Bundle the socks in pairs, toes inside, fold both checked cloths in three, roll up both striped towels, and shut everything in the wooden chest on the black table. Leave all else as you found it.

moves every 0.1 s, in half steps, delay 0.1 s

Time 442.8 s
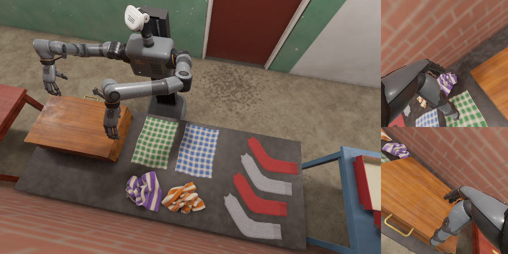C567 R307730405500600501485501401096t517487622i529606624m506607625r482607621e312745493 L403717335500600500516500599096t517513622i529394623m506393625r482393621e490690386

hold
L524496501500498500500
L564490503500494500500
L592484504500492500500
L599484504500490500500
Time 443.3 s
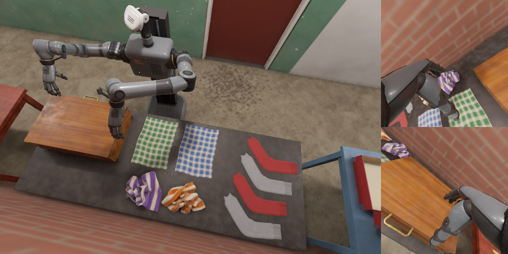C567 R307730405500600501485501401096t517487622i529606624m506607625r482607621e313745493 L414715336500600499512501599096t517513622i529394623m506393625r482393621e500689387

L599484504502490501500
L593484505503490500500
L592484504501490498500
L594486503501490498500
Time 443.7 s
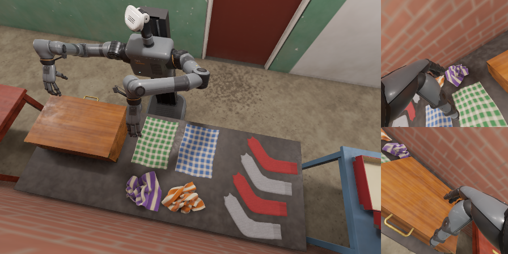C567 R307730405500600501485501401096t517487622i529606624m506607625r482607621e312745493 L434712337500600499505501600096t517513622i529394623m506393625r482393621e516689393

L597484503501490498500
L596484505500490500500
L596484505500492500500
L596486505501492498500
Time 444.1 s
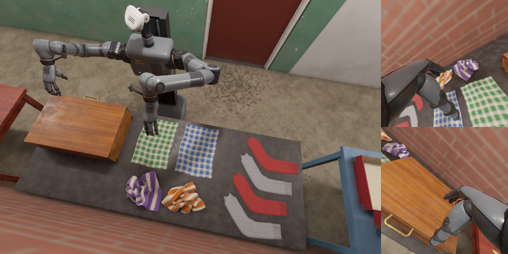C567 R307730405500600501485501401096t517487622i529606624m506607625r482607621e312745493 L455708338500600499498501600096t517513622i529394623m506393625r482393621e530691401

L593484505501490498500
L594484503501490498500
L594484503500490500500
L594484503500490500500
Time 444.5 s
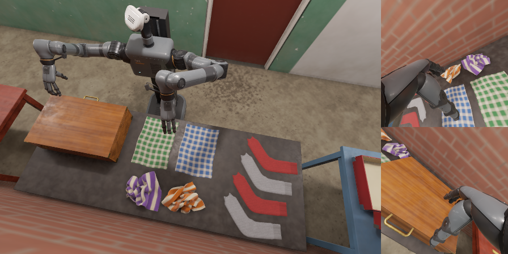C567 R307730405500600501485501401096t517487622i529606624m506607625r482607621e312745493 L475705339500600499491501600096t517513622i529394623m506393625r482393621e541692411

L596484505503490500500
L596486505503490500500
L596486505500490500500
L594486503500490500500
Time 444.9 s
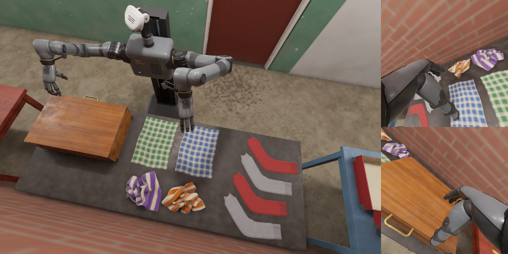C567 R307730405500600501485501401096t517487622i529606624m506607625r482607621e312745493 L496702340499600500483500599096t517513622i529394623m506393625r482393621e548694421

L596484502500488500500
L595484499501486498500
L597486497501484498500
L595486496500482500500
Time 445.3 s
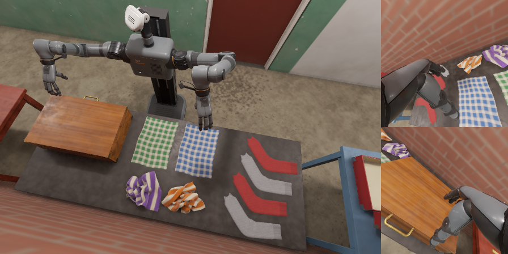C567 R307730405500600501485501401096t517487622i529606624m506607625r482607621e312745493 L517699340499600500474499596096t517513622i529394623m506393625r482393621e552695429

L595486496498482499500
L597486497500482497500
L595486496501484498500
L595486496500482500500
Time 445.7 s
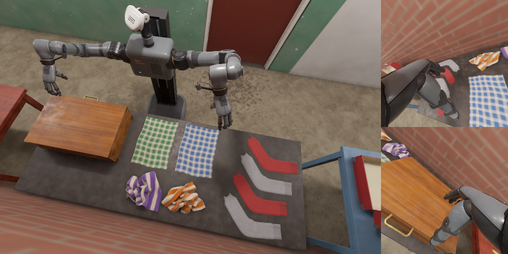C567 R307730405500600501485501401096t517487622i529606624m506607625r482607621e312745493 L537696339500600500461500592096t517513622i529394623m506393625r482393621e553696432

L595486496500482500500
L595486496498482499500
L595486496500482497500
L595486496500484497500
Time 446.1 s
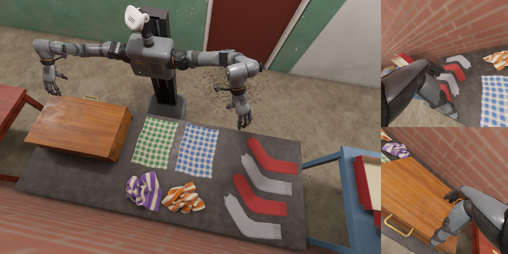C567 R307730405500600501485501401096t517487622i529606624m506607625r482607621e312745493 L558693339499600500449500586096t517513622i529394623m506393625r482393621e553696432

L595486496500484500500e492490488
L595486496500482500500
L595484496498482499500
L595484496500482497500
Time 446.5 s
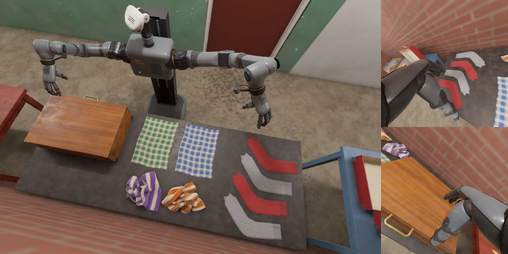C567 R307730405500600501485501401096t517487622i529606624m506607625r482607621e312745493 L579690338499600500439499579096t517513622i529394623m506393625r482393621e550693427

L569490496500486497500
L530496498
hold
hold
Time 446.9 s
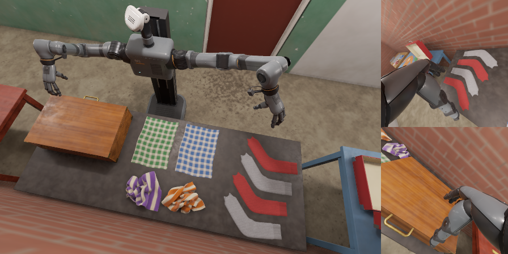C567 R307730405500600501485501401096t517487622i529606624m506607625r482607621e312745493 L588688338499600500434500575096t517513622i529394623m506393625r482393621e548691423

hold
hold
hold
Re503498502 Le503496505
L500500500
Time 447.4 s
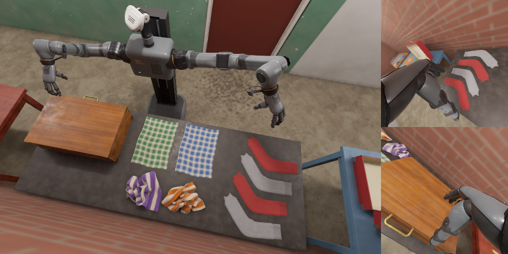C567 R307730405500600501485501401096t517487622i529606624m506607625r482607621e313745493 L588688338500600500434500575096t517513622i529394623m506393625r482393621e548691424

Re505494507 Le508492509
R500502500e507494508 Le508490512
Re508492509 Le510488513
Re508492509 Le510488513
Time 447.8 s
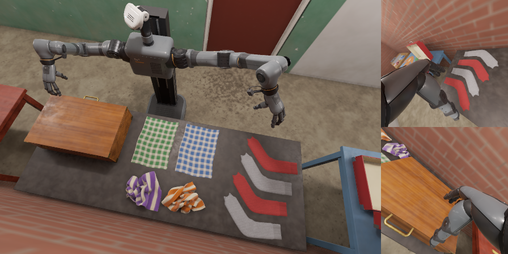C567 R307730405500600501485501401096t517487622i529606624m506607625r482607621e314744494 L588688338500600500434500575096t517513622i529394623m506393625r482393621e550689426

Re508490509 Le510484516
Re510488510 Le510482516
Re510486513 Le511478519
Re512484514 Le511476519
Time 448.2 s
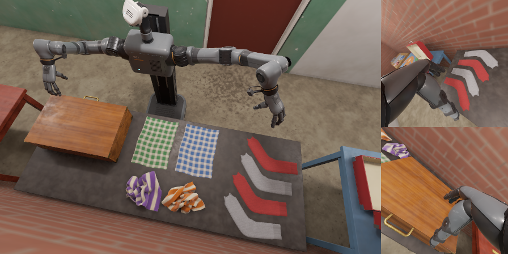C567 R307730405500600501485501401096t517487622i529606624m506607625r482607621e316741497 L588688338500600500434500575096t517513622i529394623m506393625r482393621e552685429

Re512482514 Le509474520
Re513482516 Le509470520
Re516480515 Le509468520
Re516476515 Le508464522
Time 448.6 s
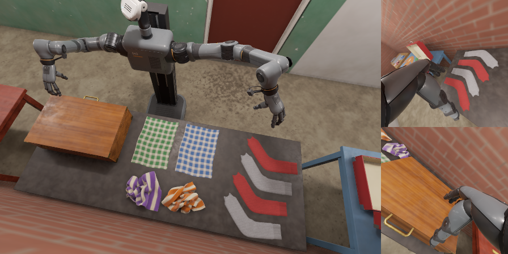C567 R307730405500600501485501401096t517487622i529606623m506607625r482607621e318737500 L588688338500600500434500575096t517513622i529394623m506393625r482393621e554679434

Re516476515 Le507464521
Re516476515 Le506464518
Re516474515 Le506464518
R498500499e516472515 Le505462517
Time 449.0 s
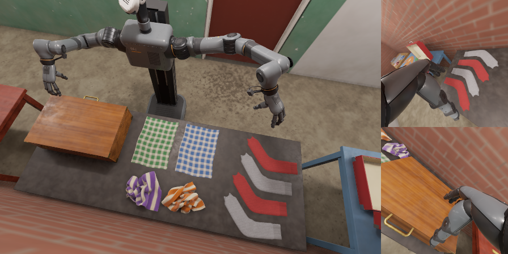C567 R307731405500600501485501401096t517487622i529606623m506607625r482607621e322731503 L588688338500600500434500575096t517513622i529394623m506393625r482393621e555671438

Re514472514 Le505462517
Re514472514 Le503462515
Re514472514 Le503462512
Re516474512 Le503462512
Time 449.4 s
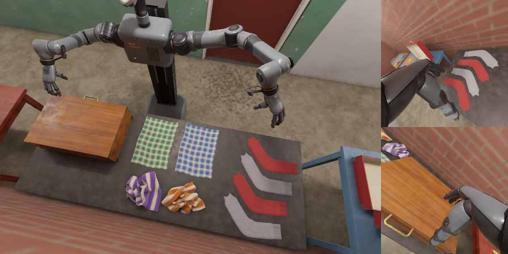C567 R307731405500600501485501401096t517487622i529606623m506607625r482607621e325725506 L588688338500600500434500575096t517513622i529394623m506393625r482393621e556663441

Re516472512 Le503460512
Re516468512 L502498501e503460510
Re514468511 Le503460510
Re514468511 Le501460508
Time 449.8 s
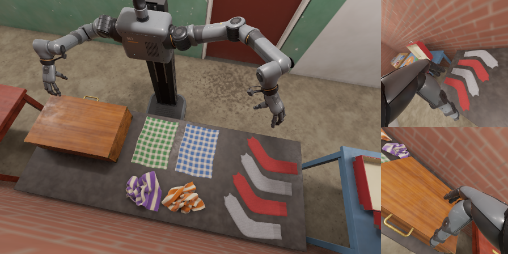C567 R307731405500600501486501401096t517487622i529606623m506607625r482607621e328719509 L588688338500600500434500575096t517513622i529394623m506393625r482393621e557654443

R500500500e513468510 Le502460507
Re514468508 Le501460506
Re514468508 Le502460504
Re514468508 Le502460504
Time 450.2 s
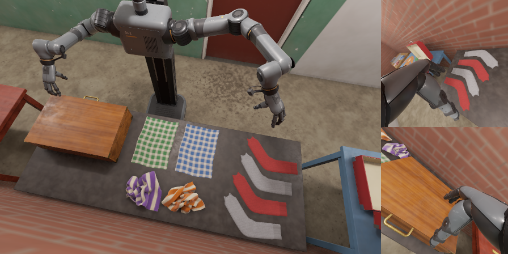C567 R307731405500600501485501401096t517487622i529606623m506607625r482607621e331712511 L588688338500600500434500575096t517513622i529394623m506393625r482393621e557646444

Re512466507 Le500460503
Re512468507 Le502462501
R500498500e511472506 Le502466501
Re508476503 Le500472500
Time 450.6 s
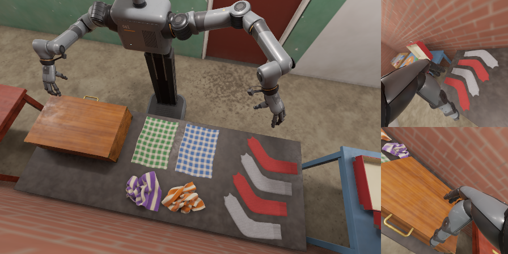C567 R307731405500600501485501401096t517487622i529606623m506607625r482607621e333705512 L588688338500600500434500575096t517513622i529394623m506393625r482393621e557638444

Re508480503 Le500476500
Re506484502 L500498500e500480500
Re506486502 Le500482500
Re504488501 Le500486500
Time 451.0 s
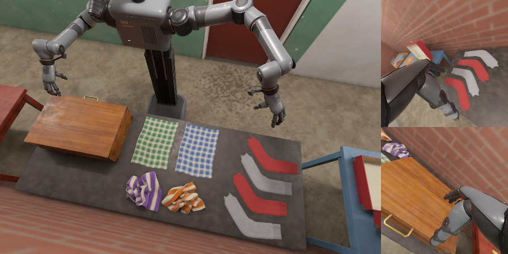C567 R307730405500600501486501401096t517487622i529606623m506607625r482607621e335701513 L588688338500600500434500575096t517513622i529394623m506393625r482393621e557633444

hold
Re502492501 L500498500e500492500
Le500492500
hold
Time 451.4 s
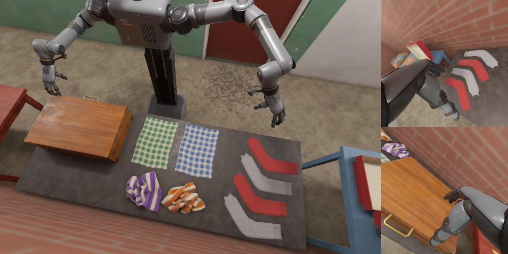C567 R307730405500600501486501401096t517487622i529606623m506607625r482607621e335699513 L588688338500600500434500575096t517513622i529394623m506393625r482393621e557631443

hold
hold
R507512513490500503500t500505501i499495501m500494500r500495500 L473502504500508500500
R516524525482500503500t500511502i499489501m500489500r501489500 L448508510500516500500
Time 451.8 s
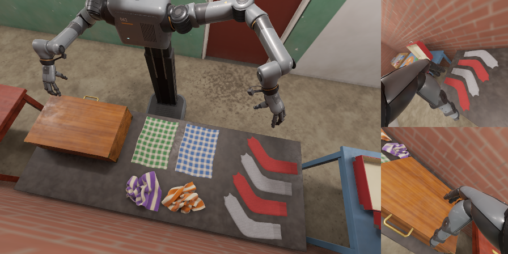C567 R308731406499600498486498401096t517488622i529605624m506606625r482606621e338700515 L586689338500600500436500577096t517513622i529394623m506393625r482393621e557631444

R521530532478498503500i499489501m500488500r501488500 L439510513500520500500
R521530532475498503500t500512500i499488500m500488500r501489500 L440508514500520500500
R519532531476498504500t500511500i499488500m500488500r501488500 L439510510500520500500
R519532528476498504500t500510500i499489500m500488500r501488500 L437512509500518500500
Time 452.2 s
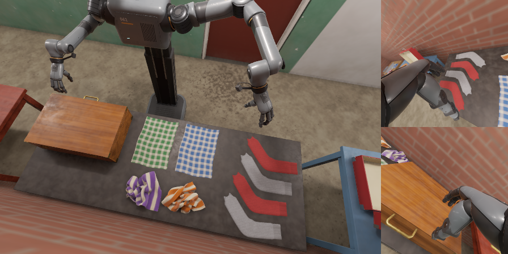C567 R312738412497598481487480403070t517503624i527589625m506590625r483591621e353702525 L573691340500600500448500585096t517513622i529394623m506393625r482393621e557629449

R519534528478498503500t500512500i499489500m500488500r501488500 L437512509500518500500
R519532528478498503500t500512500i499488500m500488500r501488500 L439512510502520501500
R519532531478498503500t500510500i499490500m500489500r501489500 L439510510502520501500
R519532531476498504500t500508500i500495500m500495500r500495500 L439510510500520500500
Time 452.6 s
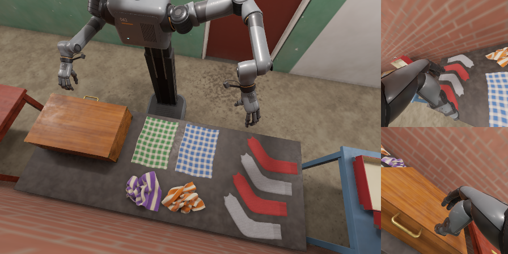C567 R316745417496593464489464408043t517516624i526575625m506576625r485576621e365699533 L559693342500600500460500592096t517513622i529394623m506393625r482393621e557629452

R519532528476498504500t500502500i500497500m500497500r500497500 L440510511500520500500
R519534528478496503500t500503500e522478520 L439512510499518502500
R517534521477496500500i500497500 L440512508500516503500
R517532511476496499500t500509498i500494499m500496499r500499500 L445514508502514501500
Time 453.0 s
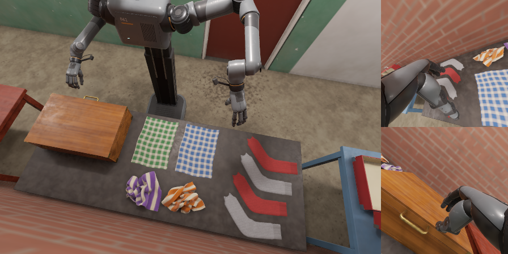C567 R320752423495585448491448415036t517520624i526572625m506573625r485573621e371695537 L546696344500600500473500596096t517513622i529394623m506393625r482393621e557628453

R516530505474496497500t500501500i500500499m500499500 L447516506500512500500
R519530505474496497500i500502500 L448518507500512500500
R518532506474496497500 L447516509502512501500e502506494
R518532506475496496500m500501500 L447514509502510501500e503508492
